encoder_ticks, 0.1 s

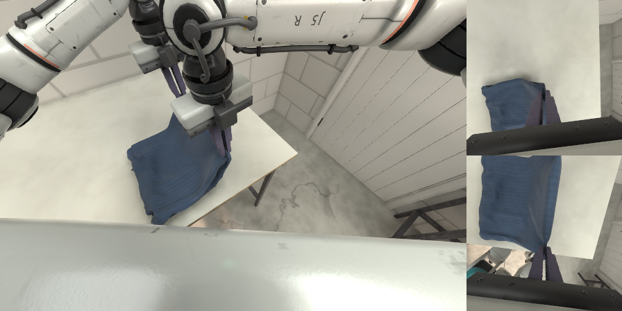R joints 104 5 -90 100 -78 92 57, 359 38 154, 5 -6 -100, 61 -79 7, 7. L joints 84 32 -67 81 82 -105 -96, 544 184 152, 5 -6 -100, 61 -79 7, 8. Torso joints 313. Base. Head 3 57. Camera 140 4 468, 54 3 -84, 5 -100 0
3233,2104,1024,3180,1156,3098,2693,7,3002,2415,1290,2969,2978,857,954,8,313,0,0,2048,2082,2701

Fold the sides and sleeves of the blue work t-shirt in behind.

3271,2083,1039,3156,1180,3140,2691,4,3031,2426,1297,2974,3004,858,957,6,313,0,0,2048,2084,2700
